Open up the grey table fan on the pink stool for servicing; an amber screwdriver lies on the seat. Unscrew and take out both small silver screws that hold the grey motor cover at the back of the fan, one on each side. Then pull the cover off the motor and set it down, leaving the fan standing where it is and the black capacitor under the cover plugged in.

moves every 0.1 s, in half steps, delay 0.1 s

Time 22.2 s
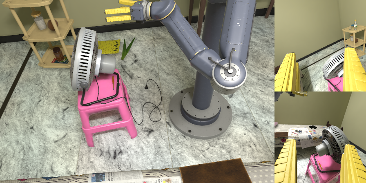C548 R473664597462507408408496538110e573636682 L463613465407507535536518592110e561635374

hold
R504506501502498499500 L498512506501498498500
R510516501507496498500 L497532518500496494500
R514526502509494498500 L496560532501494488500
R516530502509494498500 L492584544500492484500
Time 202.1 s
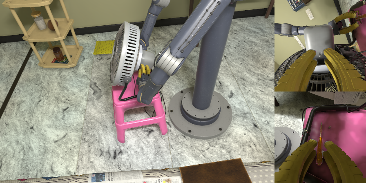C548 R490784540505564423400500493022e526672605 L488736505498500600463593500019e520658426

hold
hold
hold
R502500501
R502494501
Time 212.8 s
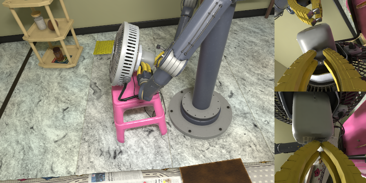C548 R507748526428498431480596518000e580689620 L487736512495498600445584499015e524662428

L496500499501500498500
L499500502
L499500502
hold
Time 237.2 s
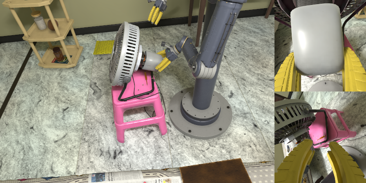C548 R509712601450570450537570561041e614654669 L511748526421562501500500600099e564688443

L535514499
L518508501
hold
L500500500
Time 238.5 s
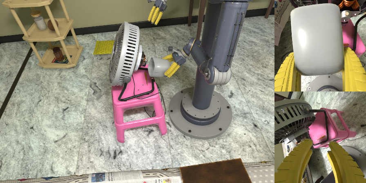C548 R509712601450570449537570561041e614654669 L522745506424565490485497599099e579687429

L529478386503472495500e550470431
L531478386503472495500e554468432
L533476387503472497500e551464433
L533476387503472497500e549458434
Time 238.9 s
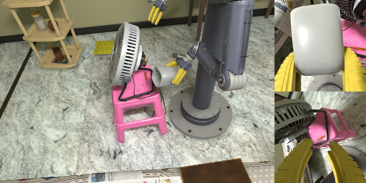C548 R509712601450570449537570561041e614654669 L528740482430568478466495594099e589680413

L531476386503472495500e545454433
L531476386503472495500e540450434
L531478386503472495500e536446435
L532480388503472495500e532442436
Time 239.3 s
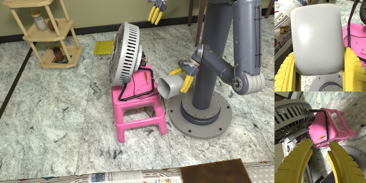C548 R509712601450570449537570561041e614654669 L535735459438572468448494585099e598670399

L531482386502472494500
L531488386502474494500
L531498386503474495500
L531506386503474495500
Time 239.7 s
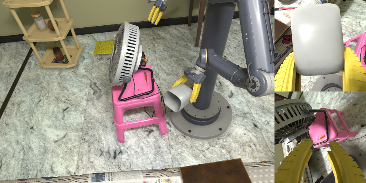C548 R509712601450570449537570561041e614654669 L541731435448575458432494573099e604657385

L531512386503474495500
L531514386503474495500e493428450
L533516387504474493500
L531516386504474493500
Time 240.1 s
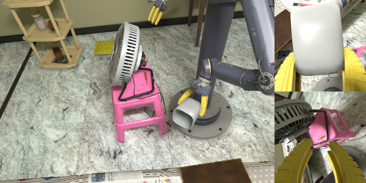C548 R509712601450570450537570561041e614654669 L548734412459578452420494560099e604642374

L531516386503474495500
L531514386503474495500
L531514386503474495500
L533514387504474493500
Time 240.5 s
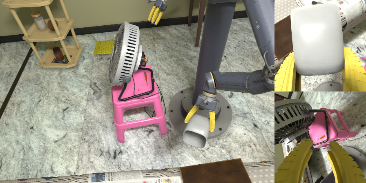C548 R509712600450570450537570561041e614654669 L554737388471581448410496544099e602628366

L533516387504476493500
L529520394503478495500
L526528401503480497500
L522540419501486496500
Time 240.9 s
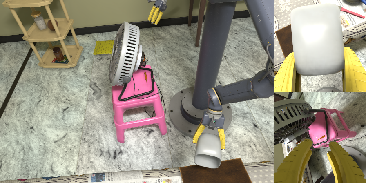C548 R509712601450570450537570561041e614654669 L560741365484583447404499527099e599618362

L518552434501492498500
L514564448
L512564456
L511554466
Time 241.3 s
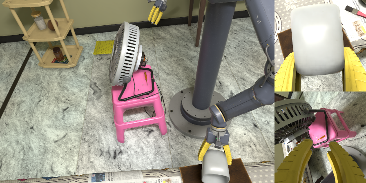C548 R509712601450570450537570561041e614654669 L564751350489584447402500520099e600622364

L509540475
L504522486
hold
hold
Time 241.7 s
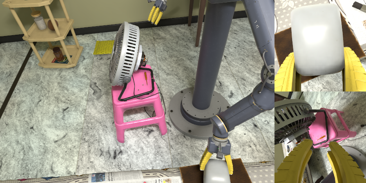C548 R509712600450570450537570561041e614654669 L566760344489584446402500520099e601629367

hold
hold
L500504500
L500510500
L498512501
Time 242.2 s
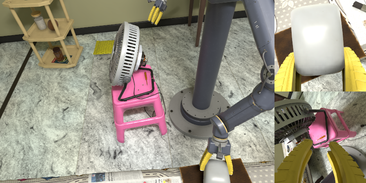C548 R509712601450570450537570561041e614654669 L566760344489584446402500520099e601630367

L498512501
L498510499
L500512500
L500512500
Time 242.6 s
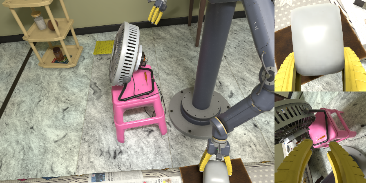C548 R509712600450570450537570561041e614654669 L565763344489584446402500520099e601632368

L499512502
L500510500
L501510498
L501512498
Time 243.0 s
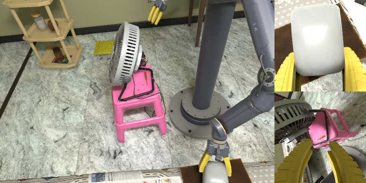C548 R509712601450570450537570561041e614654669 L565765344489584446402500521099e601635370

L500500500
hold
hold
hold
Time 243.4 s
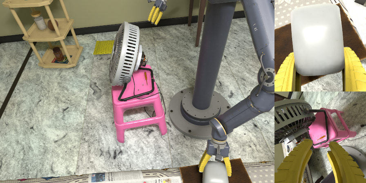C548 R509712601450570450537570561041e614654669 L565765344489584447402500520099e601635370

hold
hold
L501500498500500500510
hold
hold
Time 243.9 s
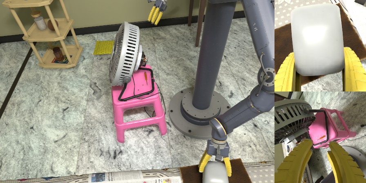C548 R509712601450570450537570561041e614654669 L565765344489584447402500520099e601635370

hold
hold
hold
hold
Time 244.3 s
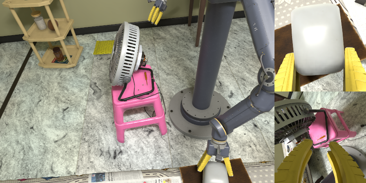C548 R509712601450570450537570561041e614654669 L565765344489584447402500520110e601635370

hold
L501496504
L501486511
L504472518
L505454526
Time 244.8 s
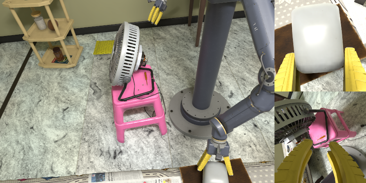C548 R509712601450570450537570561041e614654669 L566764345489584446402500520110e601634369

L509442538
L509434544501500498500
L509428550
L510420555
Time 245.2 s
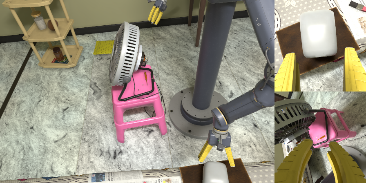C548 R509712601450570450537570561041e614654669 L567753352489584447402500521110e602624365

L512420555
L510432546
L506454533
L504478516
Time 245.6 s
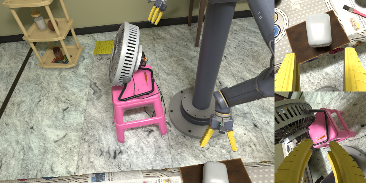C548 R509712601450570450537570561041e614654669 L569737363489584447402500521110e599612360

hold
hold
L488496522498506501500
L475488545497512503500
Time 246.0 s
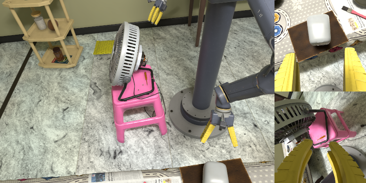C548 R509712600450570450537570561041e614654669 L570734365489584447402500520110e599610360

L459482574497518505500
L448478592494522507500
L443476605494526509500
L442474607494526509500
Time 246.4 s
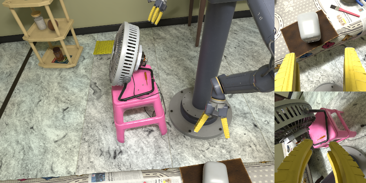C548 R509712601450570450537570561041e614654669 L562731378480582446405498532110e601616362

L440474606494526509500
L441474604494526509500
L442474607494528509500
L442474607494528509500
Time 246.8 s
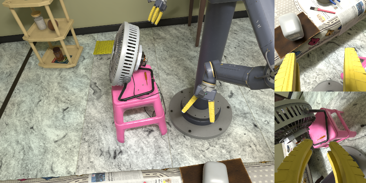C548 R509712601450570450537570561041e614654669 L550725400466578448413495549110e603631368

L442474607493526511500
L443474605495526509500e487578550
L442474607495526509500e478576552
L440474606494526509500e471572554
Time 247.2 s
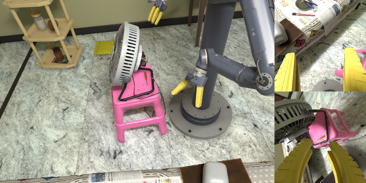C548 R509712601450570450537570561041e614654669 L538720422452574452424493565110e603648378

L443476605494526509500
L444476607494528509500
L450482609495528509500
L455490612495528509500
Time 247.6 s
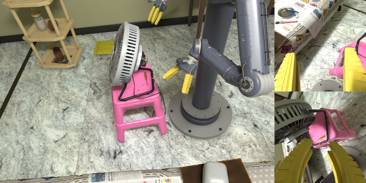C548 R509712600450570450537570561041e614654669 L527715444440568459438493578110e597663390

L461498614494530509500
L465504617493530511500e444546562
L466508619493530511500e438540562
L468508620495530509500e438534562
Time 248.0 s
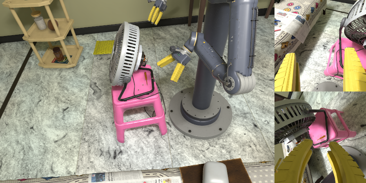C548 R509712601450570450537570561041e614654669 L518714468428563469455493589110e587674404

L468508620495530509500e438530562
L468508618494530509500e435524563
L468510620494530509500
L470510618494530507500
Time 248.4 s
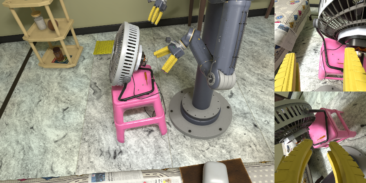C548 R509712600450570450537570561041e614654669 L511715492419556482475496597110e574681418

L472514619496528507500
L473516615497524505500e438510570
L479514594497520503500
L484510568498514501500
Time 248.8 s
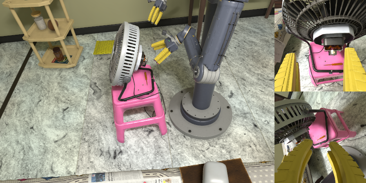C548 R509712600450570450537570561041e614654669 L506718517414551495494499600110e562685433

L493506535499508502500
L498502514
hold
hold
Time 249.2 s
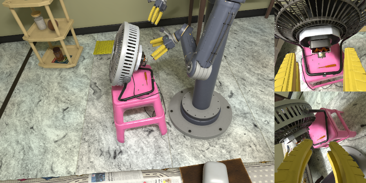C548 R509712601450570450537570561041e614654669 L503719526413549500501500600110e557685440

L488516499501500498500
L476534498
L461554500
L452564500
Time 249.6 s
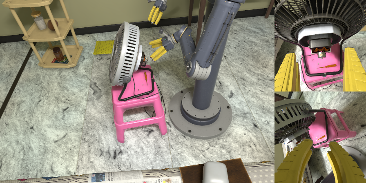C548 R509712601450570450537570561041e614654669 L501723526413550500501500600110e556685440

L451558499501500498500
L454544500
L458530501e466488510
L461526500
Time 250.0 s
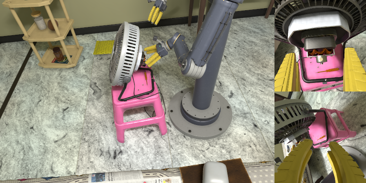C548 R509712600450570450537570561041e614654669 L491734526413550500500500600110e550683442

L467518499
L477514500
L487506501
hold
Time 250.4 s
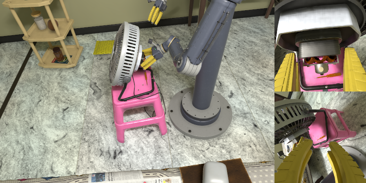C548 R509712600450570450537570561041e614654669 L484738526414550500500500600110e545682444

hold
L501500498500500500460
L501500498500500500460
L500500500500500500460
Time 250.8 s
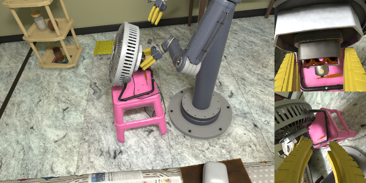C548 R509712601450570450537570561041e614654669 L484739526414550500500500600110e545682444

hold
L500500500500500500460
L501500498500500500460
L501500498500500500490
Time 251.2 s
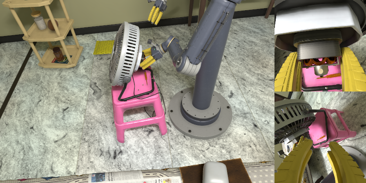C548 R509712601450570450537570561041e614654669 L484739526414551501501500600097e545682444

L501500498500500500490
L501500496500500500490
hold
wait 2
L497500497
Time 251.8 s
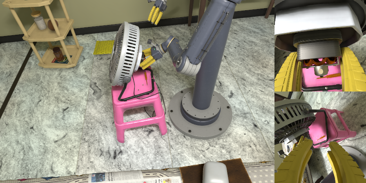C548 R509712601450570450537570561041e614654669 L484739526414551501501500600097e545681444

L492502498
L482502497
L470502496
L458502495
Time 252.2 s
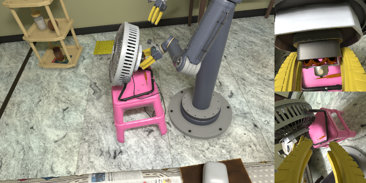C548 R509712600450570450537570561041e614654669 L483739526414550501501500600096e545681445

L457502497500498500500
L470502496
L482502497
hold
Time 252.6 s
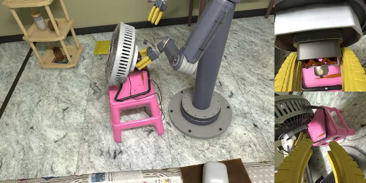C548 R509712601450570450537570561041e614654669 L477739526414550501501500600096e541680445

hold
L478502496
L464502495
L450502493
L448502494e465482507
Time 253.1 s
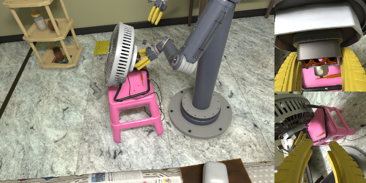C548 R509712601450570450537570561041e614654669 L475739526414550501501500600096e540679446

L444502493
L439502494
L436502493500498500500
L436502493
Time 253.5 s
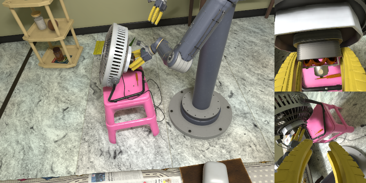C548 R509712601450570450537570561041e614654669 L465739525414550501501500600096e534676447

L434502493
L432502492
L428502491500496500500
L430502492
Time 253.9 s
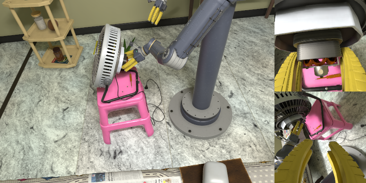C548 R509712601450570450537570561041e614654669 L453739525413550500500500600096e528673450

L430502492e463474523
L432502492
L432502492
L434502493
